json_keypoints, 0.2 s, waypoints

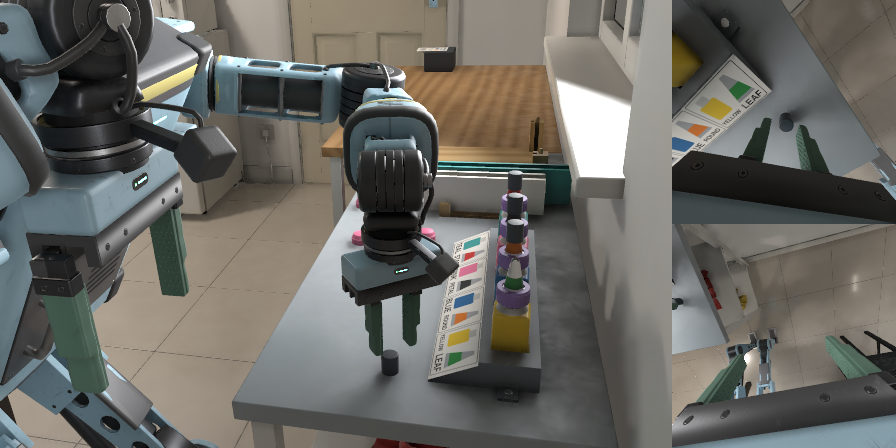R 340 -314 270, 0 0 -100, 0 -100 0, 110. L 470 15 48, 0 -1 -100, -81 -59 1, 36. Base. Camera 581 -666 515, -23 88 -41, 97 23 -5
{"right": {"points": [340.3, -314.1, 390.2, 340.4, -249.1, 270.2, 340.2, -379.1, 270.2]}, "left": {"points": [470.6, 15.6, 168.5, 447.7, -1.9, 48.7, 492.8, 31.1, 48.2]}, "base": [0.0, 0.0, 0.000]}

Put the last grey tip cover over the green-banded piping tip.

{"right": {"points": [340.3, -313.9, 390.6, 340.4, -248.9, 270.6, 340.2, -378.9, 270.5]}, "left": {"points": [466.6, 14.5, 165.5, 445.1, -4.8, 45.7, 487.5, 31.6, 45.2]}}
